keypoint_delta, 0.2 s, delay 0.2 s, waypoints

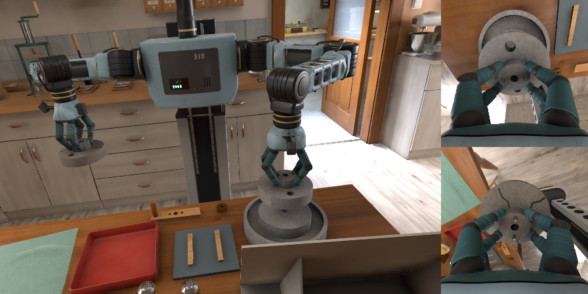R -450 325 766, 0 100 0, 18 0 98, 26, tips 19 -20 130, 19 22 131, -19 25 131, -19 -24 131. L 129 365 576, 0 100 0, -100 0 9, 31, tips 19 23 130, 19 -24 131, -19 -23 131, -19 22 130. Base. Camera 1288, -3 43 90, 100 7 0

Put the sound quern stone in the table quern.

R501496501501500514496500486t499523490i503460478m503459476r503542474 L500542500515499499487499501t499472488i502541477m502541476r502461478 B500500500
